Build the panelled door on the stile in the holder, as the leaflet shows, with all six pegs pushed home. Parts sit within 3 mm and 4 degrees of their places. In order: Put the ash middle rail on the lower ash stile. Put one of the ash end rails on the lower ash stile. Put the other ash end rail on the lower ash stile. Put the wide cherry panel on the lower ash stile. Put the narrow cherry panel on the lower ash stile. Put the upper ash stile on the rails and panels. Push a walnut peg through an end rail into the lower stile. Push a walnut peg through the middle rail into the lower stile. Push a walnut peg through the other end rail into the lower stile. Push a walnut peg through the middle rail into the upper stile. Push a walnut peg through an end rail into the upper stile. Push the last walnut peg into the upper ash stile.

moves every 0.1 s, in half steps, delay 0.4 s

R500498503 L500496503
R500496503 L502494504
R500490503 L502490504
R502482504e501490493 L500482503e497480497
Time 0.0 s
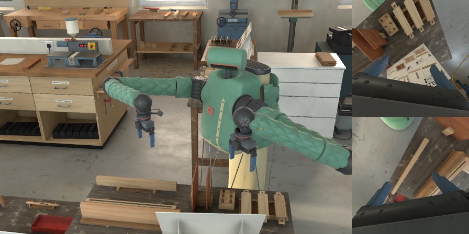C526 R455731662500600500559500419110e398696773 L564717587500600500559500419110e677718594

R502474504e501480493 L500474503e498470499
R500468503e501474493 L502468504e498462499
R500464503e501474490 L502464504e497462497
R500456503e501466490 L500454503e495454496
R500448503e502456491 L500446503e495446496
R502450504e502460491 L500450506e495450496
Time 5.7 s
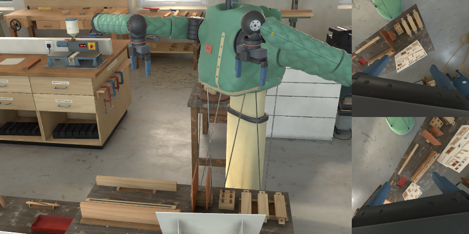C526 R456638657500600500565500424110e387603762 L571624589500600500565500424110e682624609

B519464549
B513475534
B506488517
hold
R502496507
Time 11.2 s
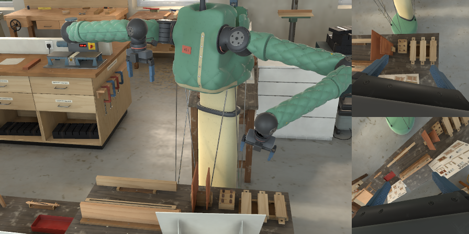C526 R459638639500600500583500445110e367602724 L580715598494589545593522469110e684634644

L524564521505496494500e485514484
L526560519504496493500e485514484
L528556519504496493500e485512484
L530556523504496493500e486514488
L530552520502496494500e488510487
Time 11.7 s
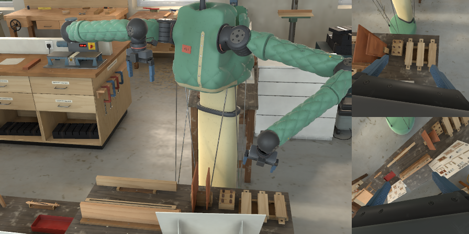C526 R459638639500600500583500445110e367602724 L586734602496586550595519475110e682636643

L533550523502496494500e486508486
L534548519502498494500e486508486
L536544520501498493500e488510490
L533540520501496493500e488506487
L534538521501496493500e488504487
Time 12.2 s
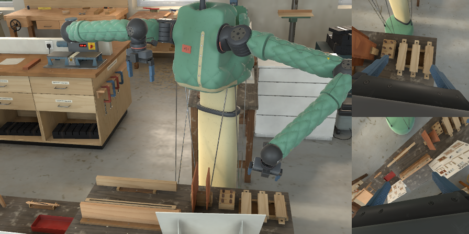C526 R459638639500600500583500445110e367603724 L593749606499585553597514479110e681636641

L534534519502498494500e488506487
L536532520502498494500e486504486
L533530517500498494500
L532524514500498494500
L531524516501498493500e486504486
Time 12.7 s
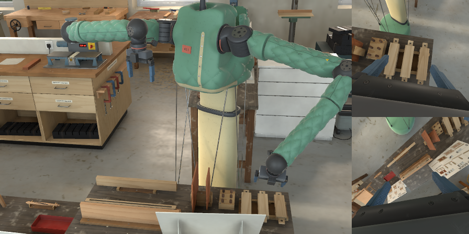C526 R459638639500600500583500445110e367602724 L602761611503583555598509482110e680635640

L528522513
L525518511501498496500
L525516514501498496500
L521512512e488502487
L519510511500500497500
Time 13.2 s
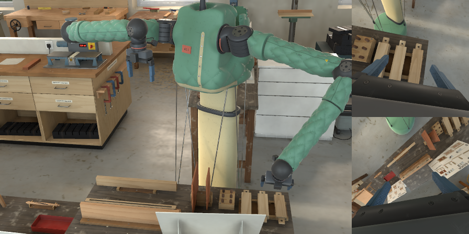C526 R459638639500600500583500445110e367602724 L610769615506582556599504483110e680635640

L516506509498500496500
L515506510
L510504506
L509502505
L505500504501500498500
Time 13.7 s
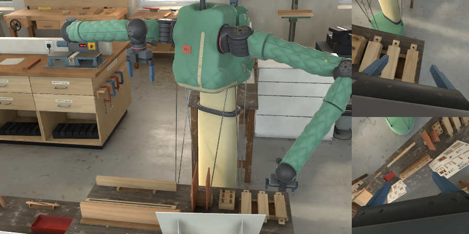C526 R459638639500600500583500445110e367602724 L616773617508582557599502484110e680635640

hold
hold
hold
hold
hold
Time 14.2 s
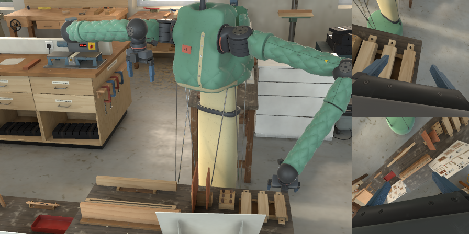C526 R459638639500600500583500445110e367602724 L618775618509582557599500484110e680635640

hold
L499494504
L499492507
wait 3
L499516502500498500460
L499536502500498500460e468520470
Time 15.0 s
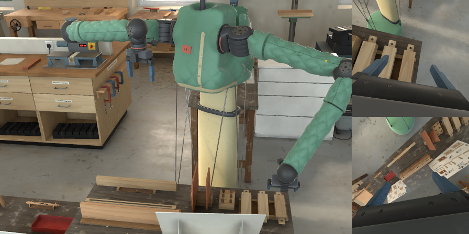C526 R459638639500600500583500445110e367602724 L618774618509582557599500484110e680635640

L499546502498500499460e462524465
L497548500497500500469e459522462
L499550502e460528466
L500548500
L502548504
